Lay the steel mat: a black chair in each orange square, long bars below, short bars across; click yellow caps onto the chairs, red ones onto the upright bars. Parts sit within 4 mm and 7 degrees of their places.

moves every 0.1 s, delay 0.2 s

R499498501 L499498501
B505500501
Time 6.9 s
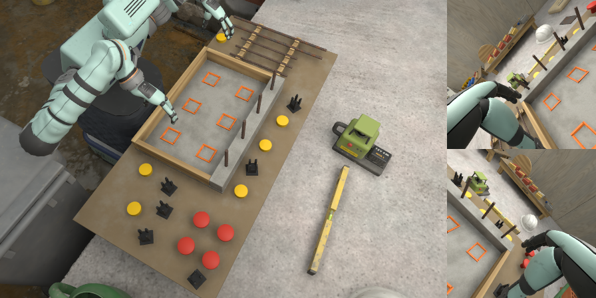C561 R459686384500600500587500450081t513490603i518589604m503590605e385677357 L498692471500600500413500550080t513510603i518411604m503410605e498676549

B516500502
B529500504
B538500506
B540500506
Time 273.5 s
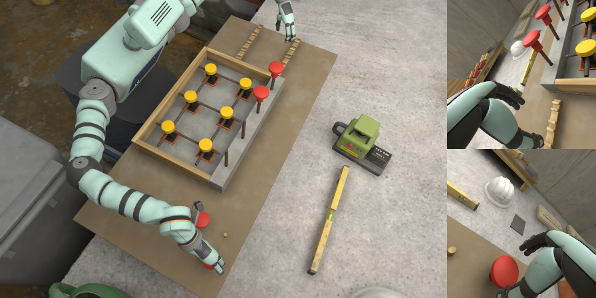C561 R495735292500600500573500432069t513499604i518580605m504580605e411694340 L560713491500600500455500589054t513494604i517427605m504427605e505689566

hold
hold
R500498502
R500498503
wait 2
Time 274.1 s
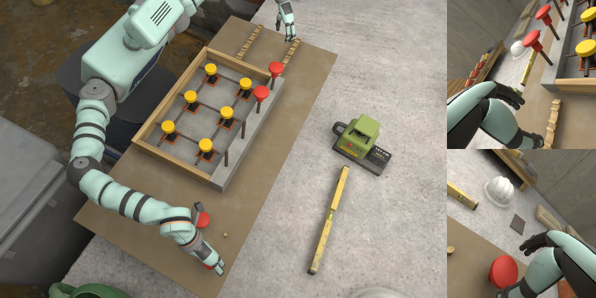C561 R496735292500600500573500432069t513499604i518580605m504580605e411694340 L560713491500600500455500589054t513494604i517427605m504427605e505689566

hold
R499503501t500506500i500495500m500495500
R500508501
R500511501t500506500i500495500m500495500
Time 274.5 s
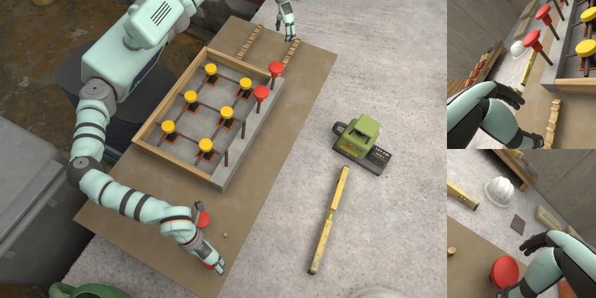C561 R496736293500600500573500432067t513500604i518579605m504579605e411694340 L560713491500600500455500589054t513494604i517427605m504427605e505689566

R499512501t500506500i500495500m500495500
R499509501t500506500i500495500m500495500
R499505501t500505500i500495500m500495500
R499502501t500505500i500495500m500495500
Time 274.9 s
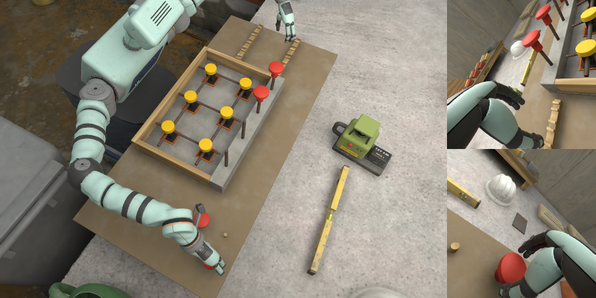C561 R496741293500600500573500432053t513507604i518572605m504573605e411696340 L560713491500600500455500589054t513494604i517427605m504427605e505689566

Rt500505500i500495500m500495500
Rt499500500i499500500m500498500
Rt500513499i500493499m500497499
Rt502527495i499484498m500493498
Rt503537489i500477495m500489497
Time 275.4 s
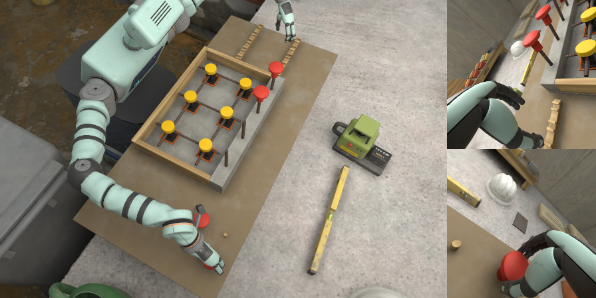C561 R496742293500600500573500432048t513509604i518569605m504569605e411696340 L560713491500600500455500589054t513494604i517427605m504427605e505689566

Rt503535490m500488498
Rt503535489i499476495m500486497
hold
hold
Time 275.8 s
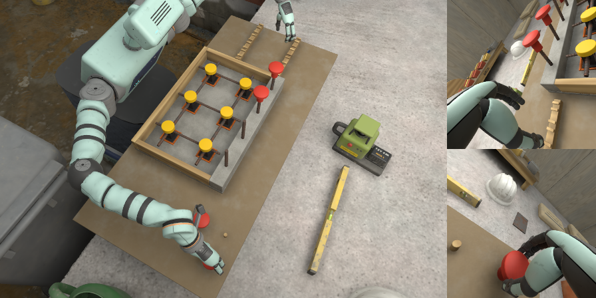C561 R496742293500600500573500432044t513512604i518568605m504569605e411696340 L559713491500600500455500589054t513494604i517427605m504427605e505689566

R499495500
R499490501t503528493i500481497m501489498
R499482502t502525494i500483497m501490498
R500474504
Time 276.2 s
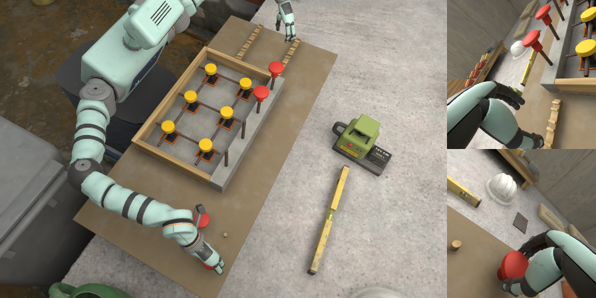C561 R496741293500600500573500432044t513512605i517568605m503568605e411696340 L560713491500600500455500589054t513494604i517427605m504427605e505689566

R503469513m500490498
R506468524
R509469534
R512471542t502527493i499482497e506485506
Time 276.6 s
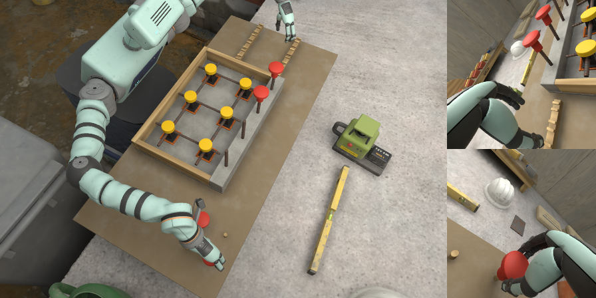C561 R497730297500600500573500432044t513512605i518568605m504568605e411692341 L559712491500600500455500589054t513494604i517427605m504427605e505689566

R513474546t502531492i499479496m500488498
R513477548t503534490i499477495m500487497
R514480549t503535489i500476495
R513481549
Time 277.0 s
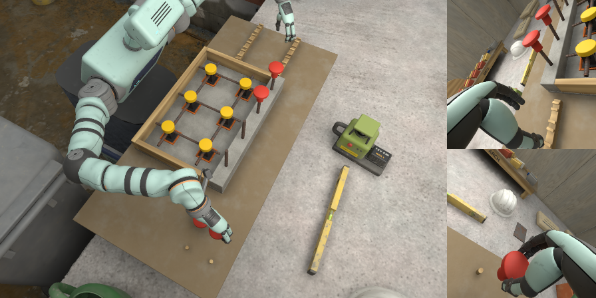C561 R503718315500600500573500432044t513512604i517568605m503568605e412685343 L560713491500600500455500589054t513494604i517427605m504427605e505690566

R513482550
R513483550e519484512
R512483550
R512483550
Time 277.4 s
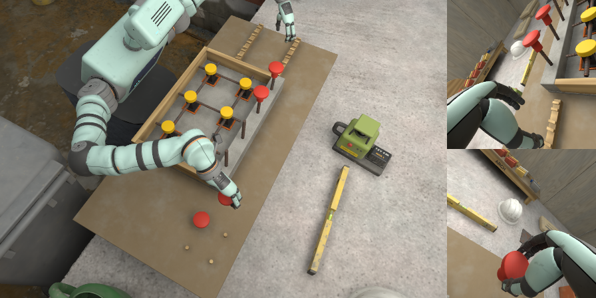C561 R509711337500600500573500432044t513512604i519568605m503568605e418679347 L560713491500600500455500589054t513494604i517427605m504427605e505690566

R512485550
R511485550
R510484551
R510484550
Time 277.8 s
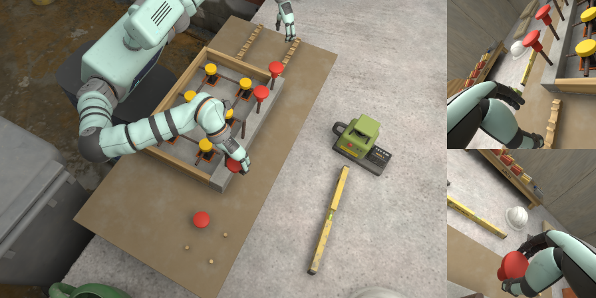C561 R515704359500600500573500432044t513512605i519568605m503568605e427672354 L560713491500600500455500589054t513494604i517427605m504427605e505690566

R509485547
R507487543
R505491536
R503494528
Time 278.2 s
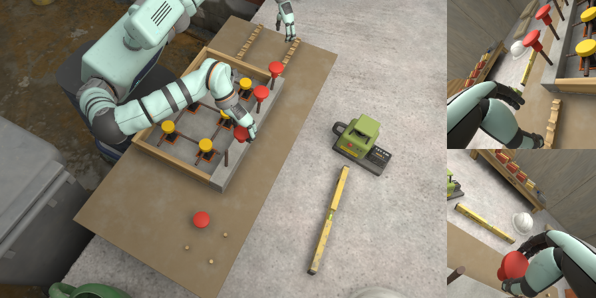C561 R519698381500600500573500432044t513512605i519568605m503568605e436665365 L560713491500600500455500589054t513494604i517427605m504427605e505690566

R502497518t503532490i498479495m501488497
R500500509t503529492i498481496m501489497
R499500503t502526494i498483497m501490498
hold
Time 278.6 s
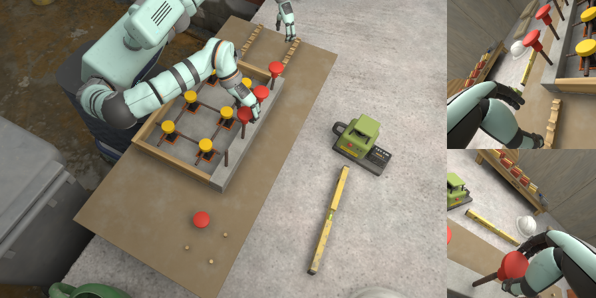C561 R521697392500600500573500432044t513512604i519568605m503568605e439663370 L560713491500600500455500589054t513494604i517427605m504427605e505690566

hold
R498499500
hold
R498501500
R498504500
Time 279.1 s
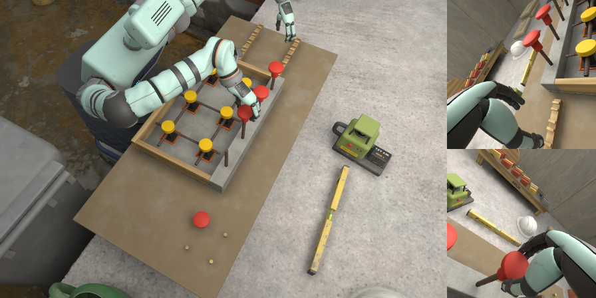C561 R521697393500600500573500432044t513511605i518568605m504568605e439663370 L560713491500600500455500589054t513494604i517427605m504427605e505690566

R498507500
R498510500
R498514500
R499516499
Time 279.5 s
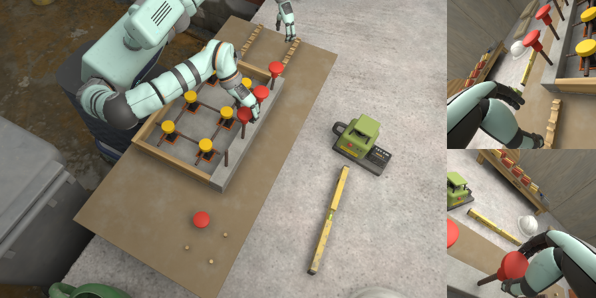C561 R521701393500600500573500432044t513511605i518568605m504568605e439664369 L560713491500600500455500589054t513494604i517427605m504427605e505690566

R499517499
R498516500
R498514500
R499517499t502529493i500481497m500489498
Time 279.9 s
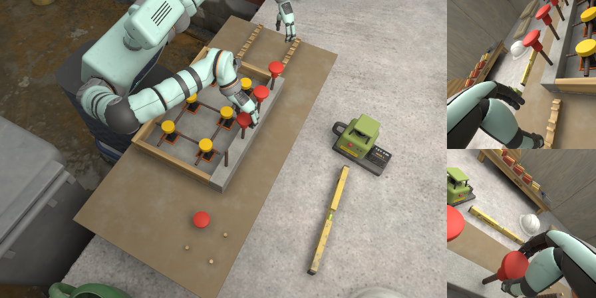C561 R521707393501600500573499432044t513512604i518568605m504568605e440666367 L559712491500600500455500589054t513494604i517427605m504427605e505689566

Rt502532491i500478496m500488498
Rt503535489i499475495m500486497
R499493498t501527490
R498485497t502525491i499486496
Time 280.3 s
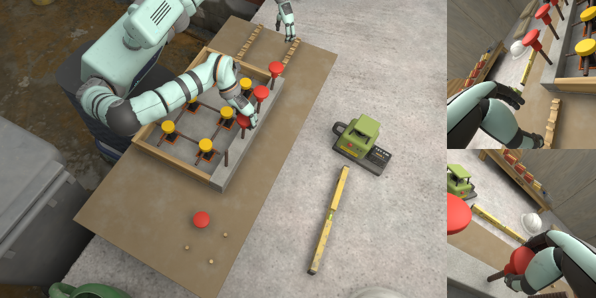C561 R521712393500600500573500432025t514521603i518559604m504558603e441668367 L560713491499600500455500589054t513494604i517427605m504427605e506690566

R498480497m500499500
R497480498
R499490498t502523492i499484496m500497499
R500496499t501518495i499485497m500497499
